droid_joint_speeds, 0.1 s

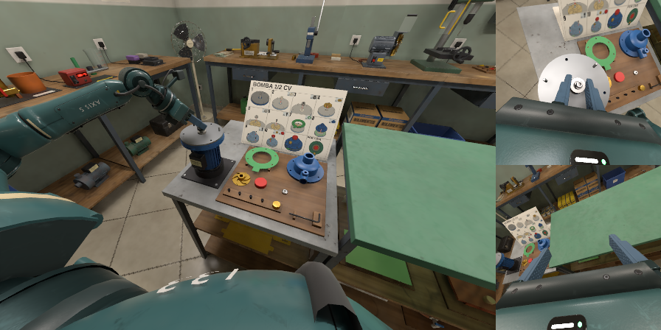R joints 104 121 -37 112 -63 92 10, 214 -502 483, 86 4 -50, -4 -99 -14, 110. L joints 73 77 -63 101 -86 61 -8, 533 361 217, 56 -33 -76, -50 -86 0, 26. Torso joints 323. Base. Head 20 42. Camera 107 29 497, 69 26 -68, 35 -94 0

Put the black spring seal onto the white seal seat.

[0.00, 0.00, 0.00, 0.00, 0.00, 0.00, 0.00, 0.00, -0.03, 0.00, -0.01, 0.00, -0.01, -0.03, 0.00, 1.00, 0.000, 0.000, 0.000, 0.00, 0.00, 0.00]
